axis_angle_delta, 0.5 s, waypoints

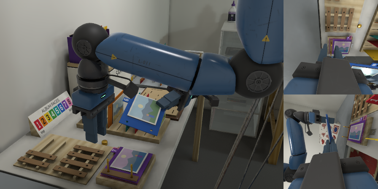R 298 136 163, 15 99 -7, 34 -12 -93, 4. L 367 324 147, 6 -3 -100, 12 -99 4, 25. Base. Camera -43 731 509, 51 -75 -42, -82 -57 0

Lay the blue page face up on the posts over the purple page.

right position: 0.4 4.0 -6.2; rotation: -0.03 0.92 -0.38 16.6; gripper: 0.0
left position: -0.8 0.4 -0.6; rotation: 0.17 0.35 0.92 9.1
base: 0.0 0.0 0.0
